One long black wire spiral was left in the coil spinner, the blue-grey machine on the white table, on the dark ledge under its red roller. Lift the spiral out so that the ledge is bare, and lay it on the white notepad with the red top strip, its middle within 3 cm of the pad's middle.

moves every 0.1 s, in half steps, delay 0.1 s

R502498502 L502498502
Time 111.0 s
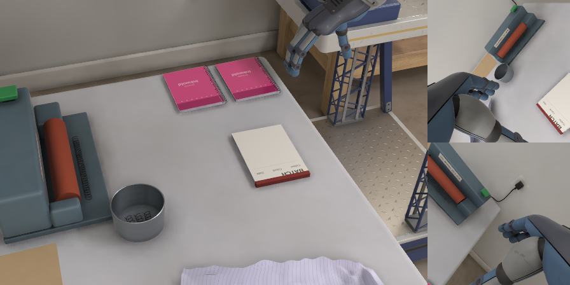C541 R470618508500600500405500469081t513490603i518589604m503590605r489590602e524524578 L543624444500600500595500531080t513510603i518411604m503411605r489410602e574521507

Lm500501500
Li498500500m500516499r500509501
Li496500500m500537488r500536496
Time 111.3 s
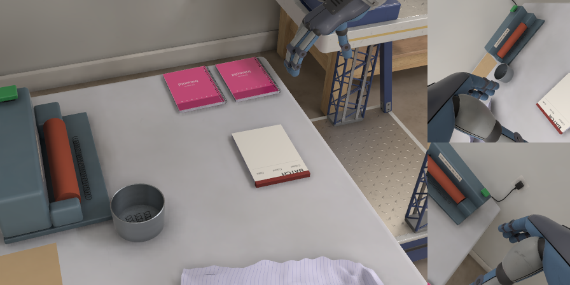C541 R470618509500600500405500469081t513490603i518589604m503590605r489590602e524524578 L543624444500600500595500531080t513510603i517411604m503415605r489412602e574521507

Li496500500m501547468r502553473
Li497500500m502535463r502543457
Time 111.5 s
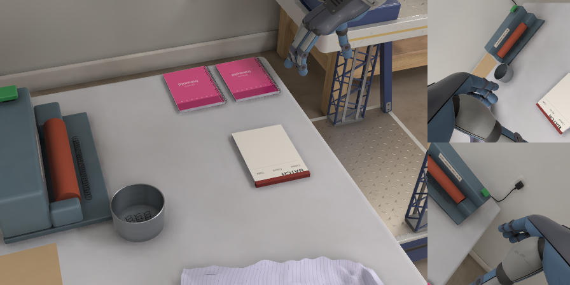C541 R470618509500600500405500469081t513490603i518589604m503590605r489590602e524524578 L543624444500600500595500531068t513510603i514411604m504449592r489447596e574521507

Lm501515474r502520463
hold
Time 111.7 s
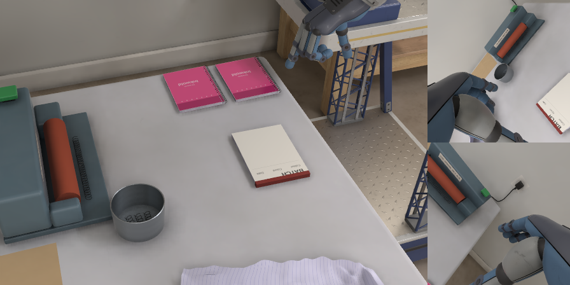C541 R470618509500600500405500469081t513490603i518589604m503590605r489590602e524524578 L543624444500600500595500531060t513510603i513411604m505463569r491467564e574521507

Lm500501495r500501494
Lm500500496r500499496
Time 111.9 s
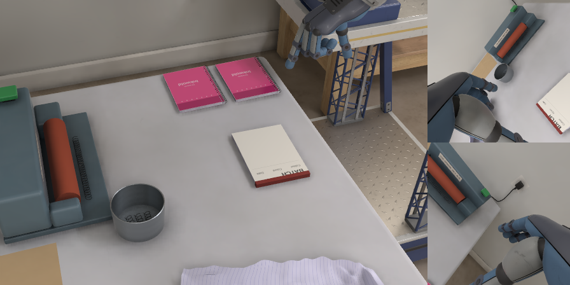C541 R470618509500600500405500469081t513490603i518589604m503590605r489590602e524524578 L543624444500600500595500531060t513511603i513411604m505464566r491467559e574521507

L494502501
L480506502500500502500r500499498
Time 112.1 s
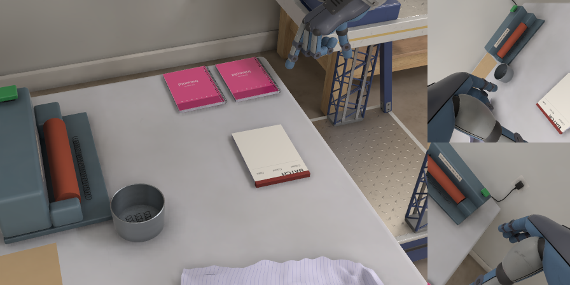C541 R470618509500600500405500469081t513490603i518589604m503590605r489590602e524524578 L542624444500600500595500531060t513511603i513411604m505463563r491466557e574521507

L459512504
L443518504498500504500
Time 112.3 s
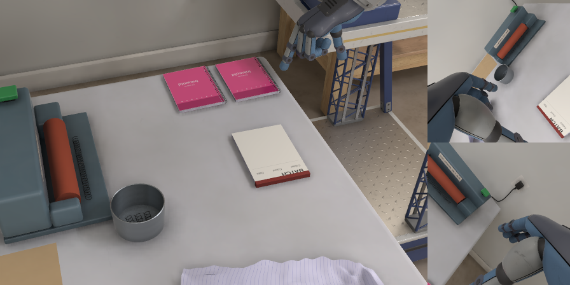C541 R470618509500600500405500469081t513490603i518589604m503590605r489590602e524524578 L540625444499600500595501531061t513511603i513411604m505463563r491466556e573521506

L427526506497500506500
L413532507
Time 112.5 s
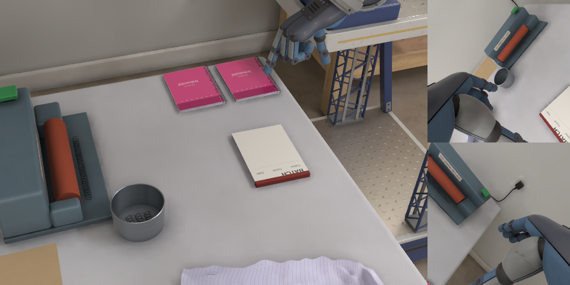C541 R470618509500600500405500469081t513490603i518589604m503590605r489590602e524524578 L533628444498600499595502531061t513511603i513411604m505463563r491466556e572522505

R502498500 L405536508498500504500
L405538508497500506500
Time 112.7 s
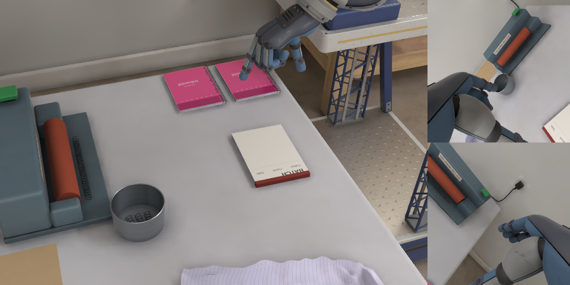C541 R470618508500600500405500469081t513490603i518589604m503590605r489590602e524524578 L520633445496600499595504531061t513511603i513411604m505463563r491466556e567525499

L407538508
L405540508500500504500
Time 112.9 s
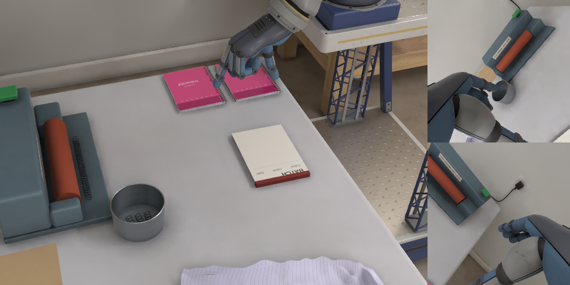C541 R470618508500600500405500469081t513490603i518589604m503590605r489590602e524524578 L512636445495600498595505531061t513511603i513411604m505463563r491466556e566527497

L407542506497500506500
L409544506497498506500
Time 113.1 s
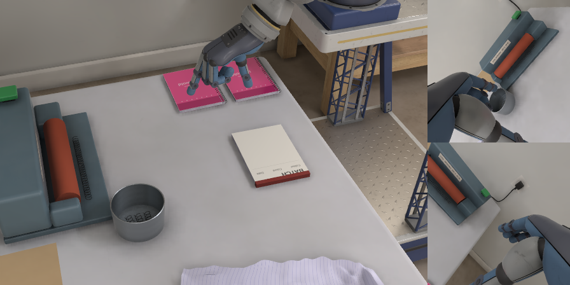C541 R470618508500600500405500469081t513490603i518589604m503590605r489590602e524524578 L501641446494600498595506531061t513511603i513411604m505463563r491466556e561530492

L409546506498498504500
L409548506498500504500
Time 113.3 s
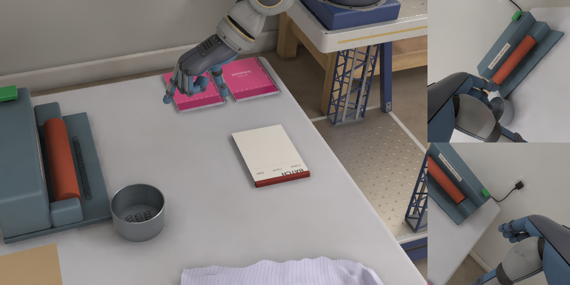C541 R470618508500600500405500469081t513490603i518589604m503590605r489590602e524524578 L489647447492600497595508531061t513511603i513411604m505463563r491466556e552537485

L411550505497500506500
L413552505e406552498
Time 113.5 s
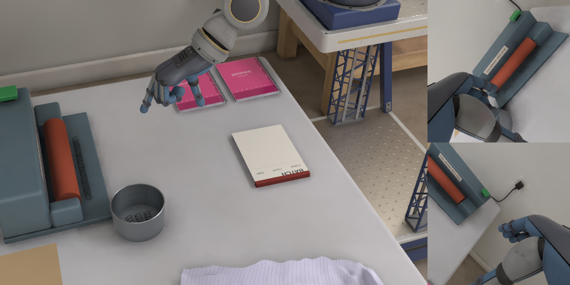C541 R470618508500600500405500469081t513490603i518589604m503590605r489590602e524524578 L479653447490599497594510531061t513511603i513411604m505463563r491466556e543542484

L415558503498498504500e398556509
L417560503497500506500e400564514
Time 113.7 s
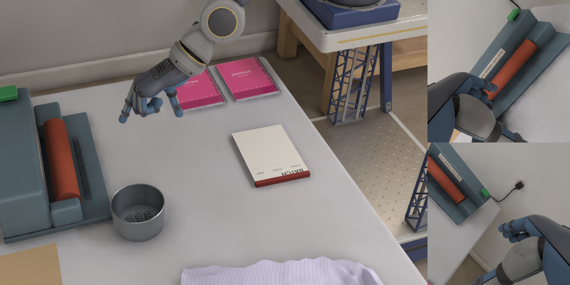C541 R470618508500600500405500469081t513490603i518589604m503590605r489590602e524524578 L469659448489599496594511531061t513511603i513411604m505463563r491466556e533548484

L432558501497500506500e412564515
L448552499e434558511
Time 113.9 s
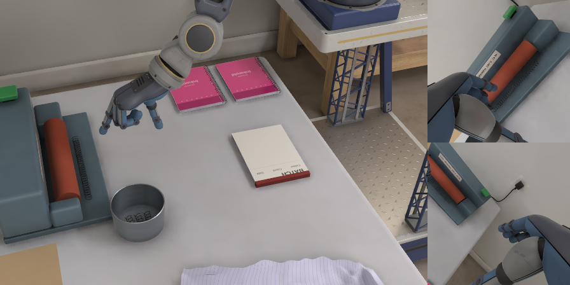C541 R470618508500600500405500469081t513490603i518589604m503590605r489590602e524524578 L461666448487599496594514531061t513511603i513411604m505463563r491466556e523555486

L464542498
L476532497500500502500
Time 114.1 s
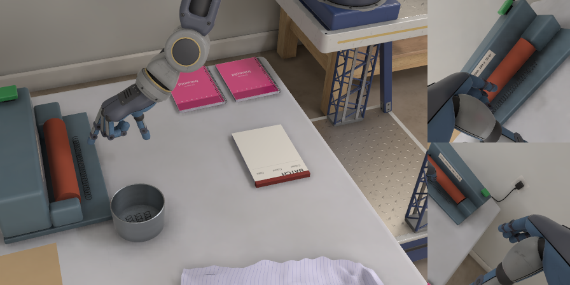C541 R470619508500600500405500469081t513490603i518589604m503590605r489590602e524524578 L457671447487599496594514531061t513511603i513411604m505463563r491466556e519560486

L488518497
hold
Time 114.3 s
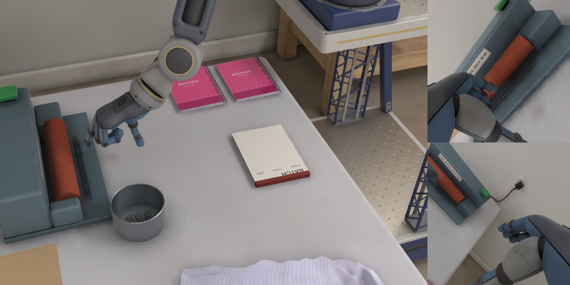C541 R470618508500600500405500469081t513490603i518589604m503590605r489590602e524524578 L455674447486599496594514531061t513511603i513411604m505463563r491466556e517563486

hold
hold
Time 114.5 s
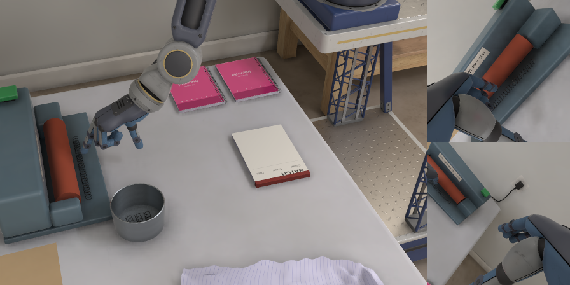C541 R470618508500600500405500469081t513490603i518589604m503590605r489590602e524524578 L455674447486599496594515531061t513511603i513411604m505463563r491466556e517563486

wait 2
L504496502
hold
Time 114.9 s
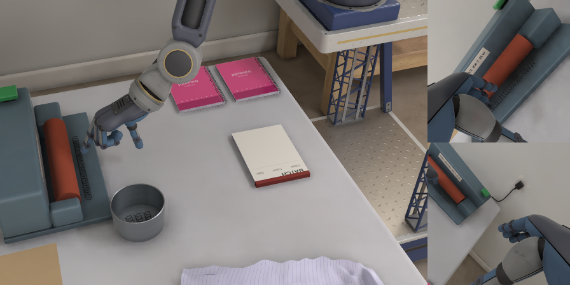C541 R470618508500600500405500469081t513490603i518589604m503590605r489590602e524524578 L455674447486599496594515531061t513511603i513411604m505463563r491466556e517563486

L502496500
hold
hold
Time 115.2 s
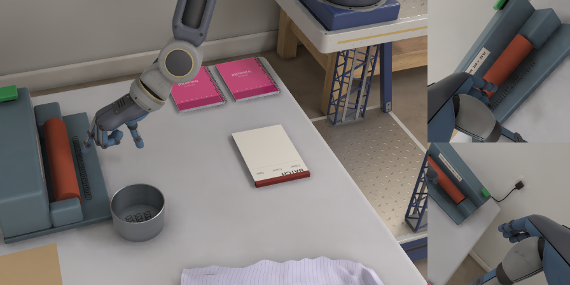C541 R470618508500600500405500469081t513490603i518589604m503590605r489590602e524524578 L455674447486599496594515531061t513511603i513411604m505463563r491466556e517563486

L494498495
L489502491
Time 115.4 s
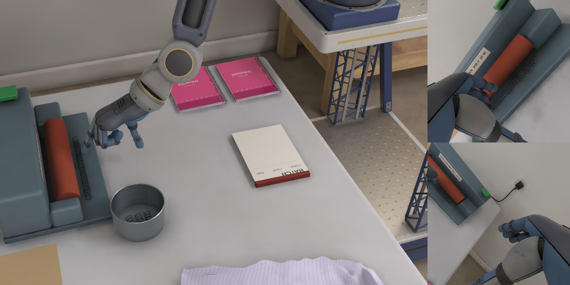C541 R470618508500600500405500469081t513490603i518589604m503590605r489590602e524524578 L455674447486599496594515531061t513511603i513411604m505463563r491466556e517563486

L485514490
L485524494
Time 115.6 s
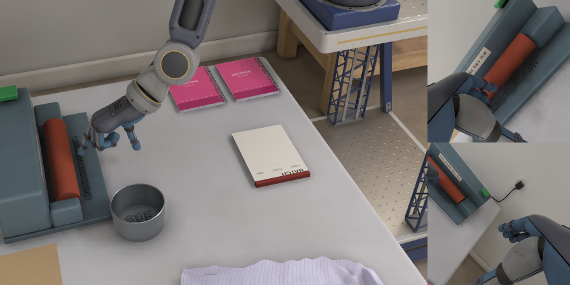C541 R470618508500600500405500469081t513490603i518589604m503590605r489590602e524524578 L453675445486599496594515531061t513511603i513411604m505463563r491466556e516565485

L486526497
L490520497
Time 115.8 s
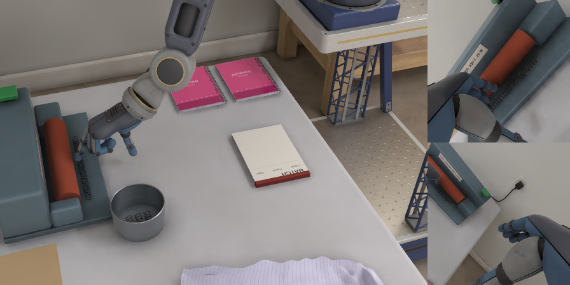C541 R470618508500600500405500469081t513490603i518589604m503590605r489590602e524524578 L451678445486599496594515531061t513511603i513411604m505463563r491466556e515568484

L494514499
L496508500
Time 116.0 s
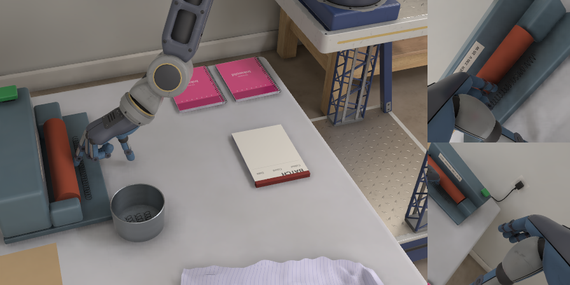C541 R470618508500600500405500469081t513490603i518589604m503590605r489590602e524524578 L450680444486599496594515531061t513511603i513411604m505463563r491466556e514570484

L500504502
L504500502
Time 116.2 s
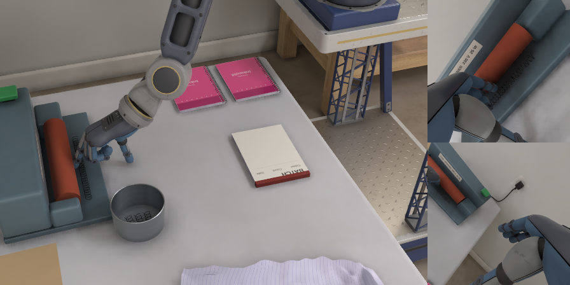C541 R470618508500600500405500469081t513490603i518589604m503590605r489590602e524524578 L450681444486599496594515531061t513511603i513411604m505463563r491466556e514571484

L506500503500502498500e507498493
L508498503e507498493
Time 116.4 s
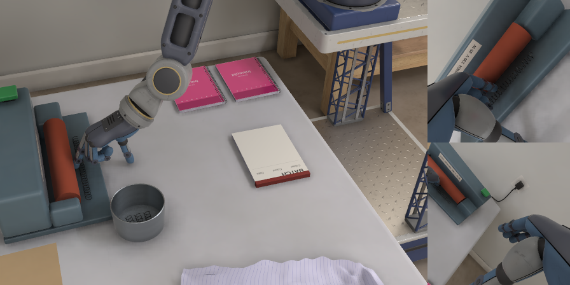C541 R470618508500600500405500469081t513490603i518589604m503590605r489590602e524524578 L451681445486599496594514531061t513511603i513411604m505463563r491466556e513571484

L510498503500500496500e504496496
L508498505
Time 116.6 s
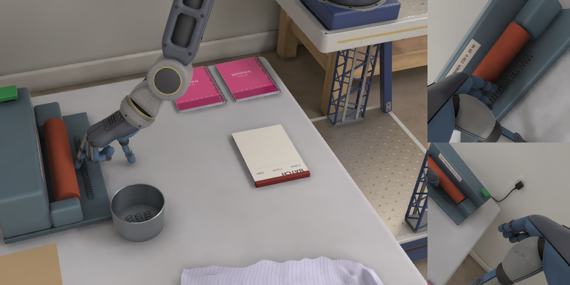C541 R470618508500600500405500469081t513490603i518589604m503590605r489590602e524524578 L451681445487599496594513530061t513511603i513411604m505463563r491466556e514571483

L508496503502500496500
L508496503503500494500
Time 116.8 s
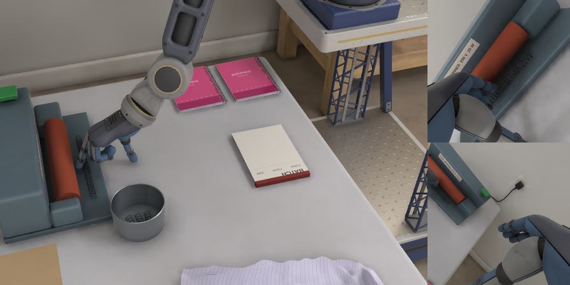C541 R470618508500600500405500469081t513490603i518589604m503590605r489590602e524524578 L452681445489599496594512531061t513511603i513411604m505463563r491466556e515570483

L508496501
L508496505
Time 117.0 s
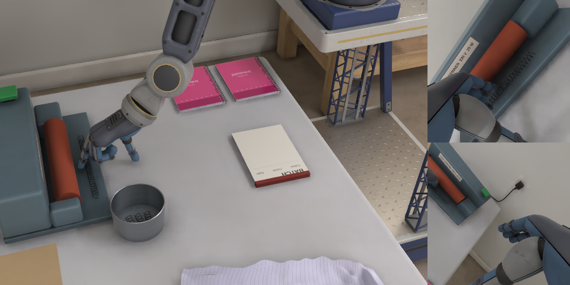C541 R470618508500600500405500469081t513490603i518589604m503590605r489590602e524524578 L453681445491600497595510531061t513511603i513411604m505463563r491466556e516569482

L510498505
L508498503
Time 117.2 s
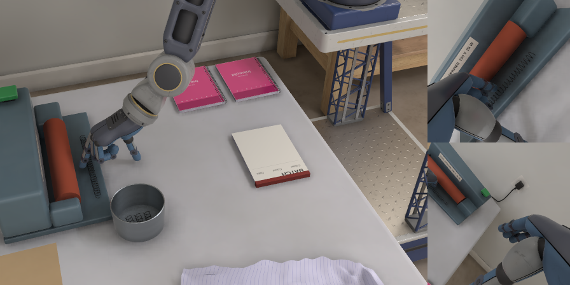C541 R470618508500600500405500469081t513490603i518589604m503590605r489590602e524524578 L454681446491600497595509531061t513511603i513411604m505463563r491466556e516569482

L502496500
L496490500
